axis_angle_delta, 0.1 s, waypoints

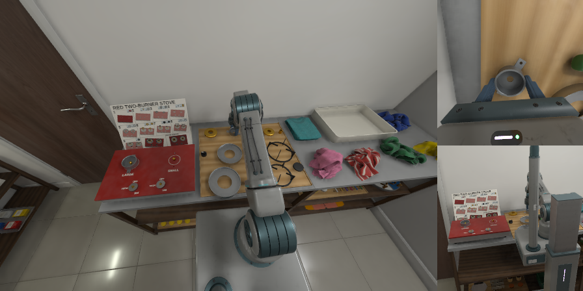R 714 -29 31, 0 1 -100, -97 -26 0, 62. Base. Camera 0 143 759, 63 -6 -78, -9 -100 0

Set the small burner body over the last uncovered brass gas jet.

position: -0.3 0.5 1.6; rotation: 0.47 -0.36 0.81 0.9; gripper: 5.2
base: 0.0 0.0 0.0
